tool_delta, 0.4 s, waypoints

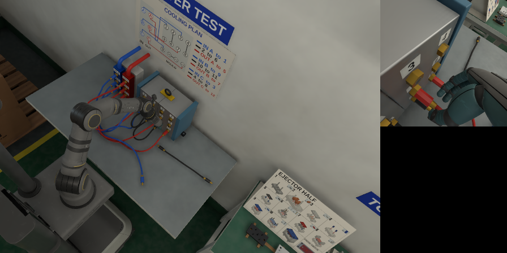R 58 1255 774, -10 88 46, 77 36 -53, 24, tips 13 21 105, 18 57 105, 3 58 105. Base. Camera 1392, 17 84 51, 98 -19 0

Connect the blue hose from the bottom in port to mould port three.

R437467409483520550501t500500500i500500500m500500500 B500500500
